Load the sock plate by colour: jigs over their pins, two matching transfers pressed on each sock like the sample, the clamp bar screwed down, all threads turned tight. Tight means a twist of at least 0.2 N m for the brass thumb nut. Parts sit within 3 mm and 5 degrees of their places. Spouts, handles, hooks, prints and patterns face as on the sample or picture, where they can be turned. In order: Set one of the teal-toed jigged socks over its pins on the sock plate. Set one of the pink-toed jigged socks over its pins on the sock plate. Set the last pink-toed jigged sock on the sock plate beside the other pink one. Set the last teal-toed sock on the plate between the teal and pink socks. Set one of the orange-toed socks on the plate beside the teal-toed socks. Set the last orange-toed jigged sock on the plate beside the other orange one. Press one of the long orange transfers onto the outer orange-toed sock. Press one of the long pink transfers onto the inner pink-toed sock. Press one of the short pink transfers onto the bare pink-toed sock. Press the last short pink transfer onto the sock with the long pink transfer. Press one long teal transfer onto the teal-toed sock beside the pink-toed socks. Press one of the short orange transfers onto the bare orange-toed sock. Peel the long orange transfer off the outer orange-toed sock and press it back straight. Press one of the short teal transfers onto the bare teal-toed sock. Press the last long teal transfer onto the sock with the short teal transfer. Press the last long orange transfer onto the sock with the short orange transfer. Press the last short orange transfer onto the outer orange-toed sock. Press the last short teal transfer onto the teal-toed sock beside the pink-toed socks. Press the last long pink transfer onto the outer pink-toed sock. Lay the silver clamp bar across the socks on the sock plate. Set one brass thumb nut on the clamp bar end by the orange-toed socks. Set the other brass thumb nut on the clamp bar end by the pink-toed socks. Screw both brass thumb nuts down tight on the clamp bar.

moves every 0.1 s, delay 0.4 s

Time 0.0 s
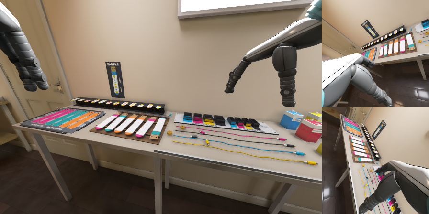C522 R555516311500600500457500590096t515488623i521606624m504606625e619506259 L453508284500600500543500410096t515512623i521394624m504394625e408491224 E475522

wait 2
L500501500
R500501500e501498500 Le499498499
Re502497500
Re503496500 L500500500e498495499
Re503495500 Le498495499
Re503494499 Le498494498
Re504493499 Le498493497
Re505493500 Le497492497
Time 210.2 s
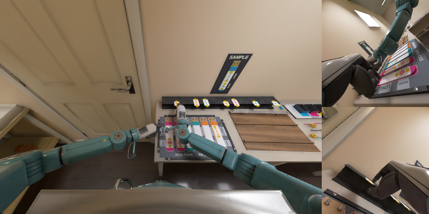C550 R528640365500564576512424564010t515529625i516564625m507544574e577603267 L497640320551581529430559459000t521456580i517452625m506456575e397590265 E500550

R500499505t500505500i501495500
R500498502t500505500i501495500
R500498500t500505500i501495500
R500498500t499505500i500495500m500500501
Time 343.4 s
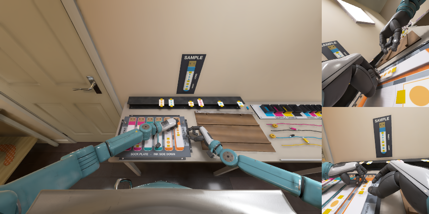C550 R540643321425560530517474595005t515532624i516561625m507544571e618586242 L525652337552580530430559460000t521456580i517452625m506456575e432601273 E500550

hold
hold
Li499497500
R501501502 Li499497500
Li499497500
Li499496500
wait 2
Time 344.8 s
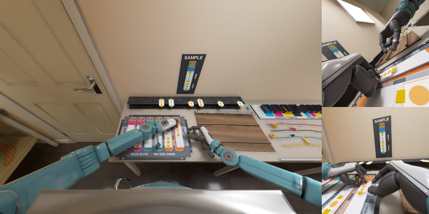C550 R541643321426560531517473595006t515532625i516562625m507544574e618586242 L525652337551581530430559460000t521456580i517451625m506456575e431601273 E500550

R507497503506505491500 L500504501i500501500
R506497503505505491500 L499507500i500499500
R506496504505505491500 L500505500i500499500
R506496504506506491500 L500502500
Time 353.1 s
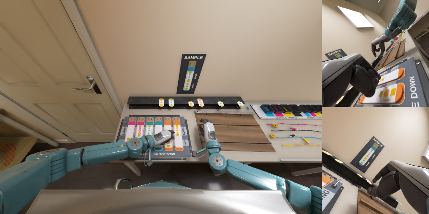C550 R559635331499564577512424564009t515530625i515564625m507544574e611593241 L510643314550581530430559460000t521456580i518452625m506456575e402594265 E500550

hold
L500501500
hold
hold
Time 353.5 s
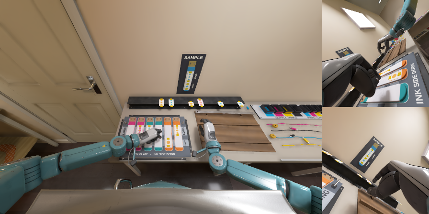C550 R559635331500564577512424564009t515530625i515564625m507544574e611593241 L498641314551581530430559460000t521456580i518452625m506456575e396592261 E500550

hold
R508500500 L495499505
R518500500 L490497510499500499500
R531501502500501500500 L488496512
R541501504 L490497510
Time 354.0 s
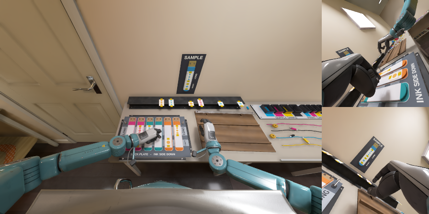C550 R559635331500564577512424564009t515530625i515564625m507544574e611593241 L498642314551581530430559460000t521456580i518452625m506456575e396592261 E500550

R546502511 L493498507
R548503519
R549504526
R549505529
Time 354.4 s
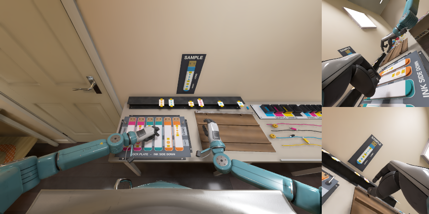C550 R566635331500564577512424564009t515530625i515564625m507544574e615589240 L494641317551581529430559459000t521456580i518452625m506456575e395591260 E500550

R549505531e503492514
R549505530e501494516
R549505530
R548505530
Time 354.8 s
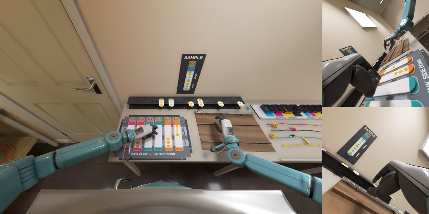C550 R586637338500564577513424564009t515530625i515564625m507544574e621582241 L493640319551581529430559459000t521456580i518452625m506456575e394591260 E500550

R545504528
R540504524
R528503516
R515502509
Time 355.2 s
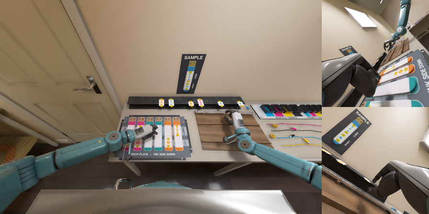C550 R606639351500564577512424564009t515530625i515564625m507544574e621580248 L493640319551581529430559459000t521456580i518452625m506456575e394591260 E500550

hold
hold
R500500500
hold
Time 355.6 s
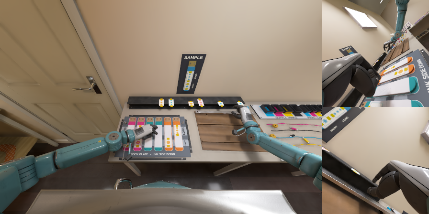C550 R622640361500564577512424564009t515530625i515564625m507544574e617581256 L493640319551581529430559459000t521456580i518452625m506456575e394591260 E500550

hold
B500496500
B501483500
B503469500
B504460500
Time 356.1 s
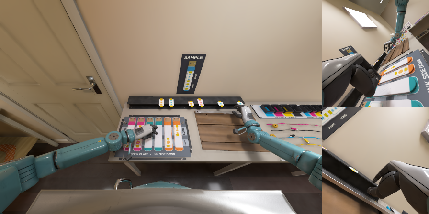C550 R624640362500564577513424564009t515530625i515564625m507544574e616582257 L493640319551581529430559459000t521456580i518452625m506456575e394591260 E500550

B503463500
B502475500
hold
hold
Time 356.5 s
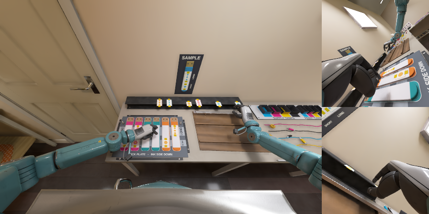C550 R624640362500564577512424564009t515530625i515564625m507544574e617582258 L493640319552581529430559459000t521456580i518452625m506456575e395591261 E500550

hold
hold
hold
hold
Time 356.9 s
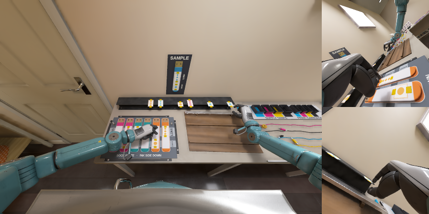C550 R624641362500564577513424564009t515530625i515564625m507544574e616582257 L492640319551581529430559459000t521456580i518452625m506456575e393591260 E500550

hold
hold
hold
R500500503
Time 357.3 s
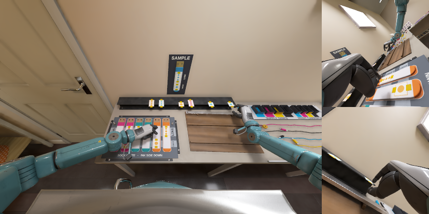C550 R624640362500564577513424564009t515530625i515564625m507544574e616582257 L493640319551581529430559459000t521456580i518452625m506456575e394591260 E500550

R498500507
R497500511
R498500514t500504500i500497500
R500499513t500506500i501495500
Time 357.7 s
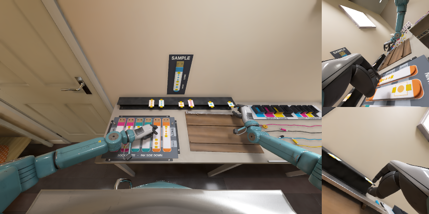C550 R624640362500564577513424564009t515530625i515564625m507544574e616582257 L493640319551581529430559459000t521456580i518452625m506456575e394591260 E500550

R500499510
R500499505t500505500i501495500
Rt500505500i500495500
R500498500t500505500i500495500
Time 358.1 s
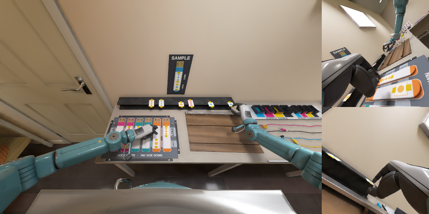C550 R623640366500564577513424564008t515530625i515564625m507544574e614583261 L493640319551581529430559459000t521456580i518452625m506456575e394591260 E500550

Rt500505500i501495500
Rt500505500i501495500
R500500500t500504499i501497499
Rt500506498i500495498m500499497
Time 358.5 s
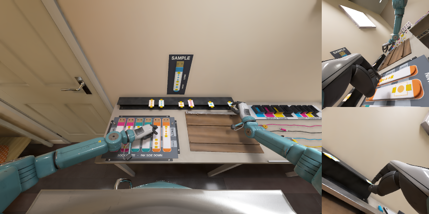C550 R623640369500564577513424564000t515537625i516558626m507544574e612583263 L493640319551581529430559459000t521456580i518452625m506456575e394591260 E500550

Ri500494497m500500497
Rt501509498i501494498m500500497
R500500500t501509498m500500497
R500499500m500500497
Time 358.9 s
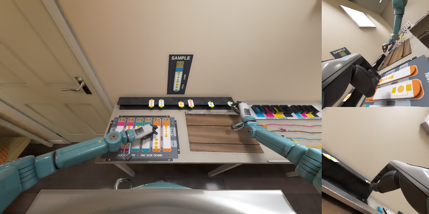C550 R623639369500564577513424564000t515541625i517553626m507544574e613583263 L493640319551581529430559459000t521456580i518452625m506456575e394591261 E500550

R500496502m500500497
R500492503
R500489504
R500487505
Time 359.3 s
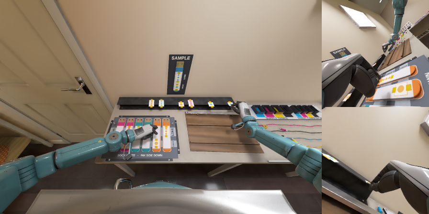C550 R623639369500564577513424564000t515541625i517552626m507544570e613583263 L493640319551581529430559459000t521456580i518452625m506456575e394591261 E500550

R500484506
R500479504
R495477500
R485480493
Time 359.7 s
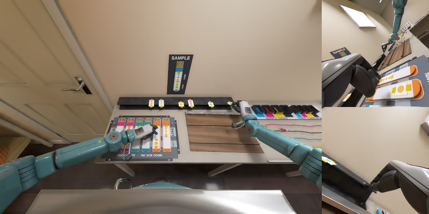C550 R623636370500564577513424564000t515541625i517551625m507544567e614581262 L493640319551581529430559459000t521456580i518452625m506456575e394591261 E500550

R472488486e511495482
R459496480e508499482
R451502476e504504484
R449504474e500507486
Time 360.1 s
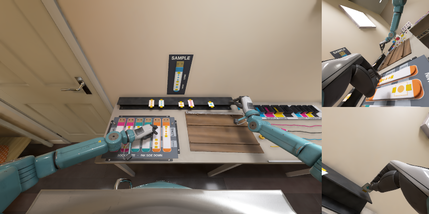C550 R622628372500564577513424564000t515541625i517551625m507544567e618578260 L493640319551581529430559459000t521456580i518452625m506456575e394591260 E500550

R449504474e498508489
R448504474i500497499m500500499e495511492
R447505475e492514494
R448504475
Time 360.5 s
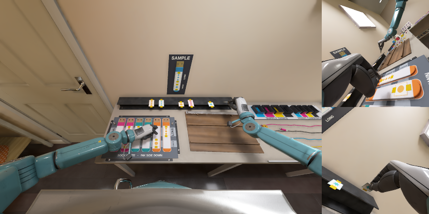C550 R607626364500564577513424564000t515541625i517551625m507544567e621578252 L493640319551581529430559459000t521456580i518452625m506456575e394591260 E500550

R449504475
R448505474
R448504474
R448504474t502509497
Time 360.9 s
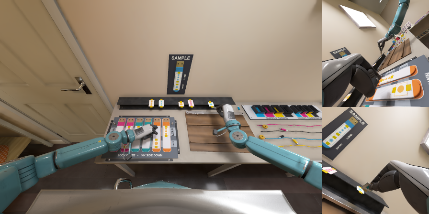C550 R582627352500564577513424564000t515541625i517552626m507544567e618584248 L493640319551581529430559459000t521456580i518452625m506456575e394591260 E500550

R448504475
R448504475e472522498
R449504474
R449504475
